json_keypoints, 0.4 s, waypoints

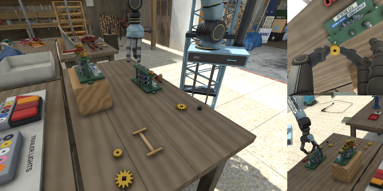R 334 -413 178, 0 0 -100, 97 24 0, 22, tips 0 -24 175, 30 95 176, 0 21 177, -30 95 176. Base. Camera 1179 -36 436, -79 -31 -52, -36 93 -2
{"arm": {"points": [333.3, -412.5, 297.9, 313.2, -417.7, 177.9, 353.9, -407.8, 178.0], "thumb": [0.0, -24.4, 175.4], "index": [30.3, 95.0, 176.4], "middle": [0.0, 20.8, 177.5], "ring": [-30.3, 95.3, 175.6]}, "base": [0.0, 0.0, 0.000]}

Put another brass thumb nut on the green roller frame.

{"arm": {"points": [333.7, -413.2, 269.9, 320.2, -416.0, 149.9, 347.0, -409.5, 149.9], "thumb": [0.0, -11.0, 170.6], "index": [30.3, 94.7, 176.5], "middle": [0.0, 0.9, 169.6]}, "base": [-0.2, 0.0, 0.000]}
